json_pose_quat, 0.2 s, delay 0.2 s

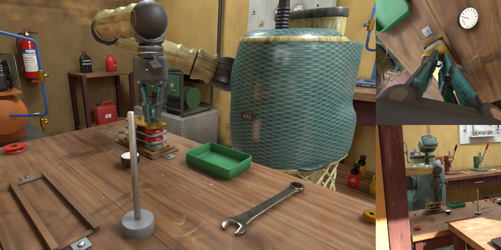R 547 -46 904, 0 0 -100, 76 -66 0, 12. Camera 880 506 1075, -60 -74 -30, -77 63 0
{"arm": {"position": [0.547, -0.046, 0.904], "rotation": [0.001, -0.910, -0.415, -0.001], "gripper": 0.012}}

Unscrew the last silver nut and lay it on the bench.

{"arm": {"position": [0.548, -0.046, 0.910], "rotation": [-0.003, -0.911, -0.413, -0.001], "gripper": 0.000}}
